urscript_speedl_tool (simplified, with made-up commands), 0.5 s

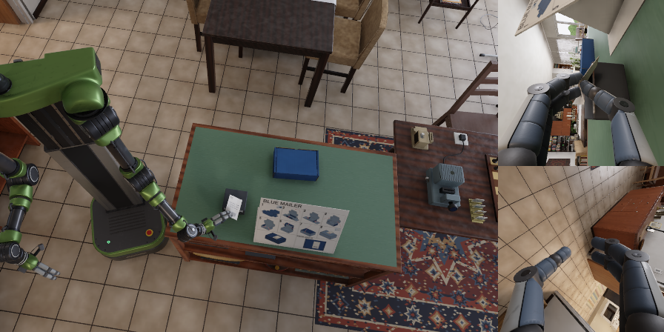R -777 1615 216, 64 69 -33, 62 -72 -31, 29, tips 0 -23 146, 12 23 147, -12 22 147. L -19 1696 520, 86 4 51, -3 100 -2, 0, tips 0 5 144, 12 -6 145, -12 -5 146. Base. Camera 1797, 5 90 43, 100 -5 0

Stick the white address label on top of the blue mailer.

right: speedl(in_tool([0.000, 0.000, 0.000, 0.00, 0.00, 0.00]), a=5)
right: rq_move(197)
right: set_thumb([0.000, 0.000, 0.000])
right: set_index([0.000, 0.000, 0.000])
right: set_middle([0.000, 0.000, 0.000])
left: speedl(in_tool([0.041, -0.090, -0.135, -0.06, 0.35, 0.03]), a=5)
left: rq_move(255)
left: set_thumb([0.000, 0.000, 0.000])
left: set_index([0.000, 0.000, 0.000])
left: set_middle([0.000, 0.000, 0.000])
set_base([0.000, 0.000, 0.000])
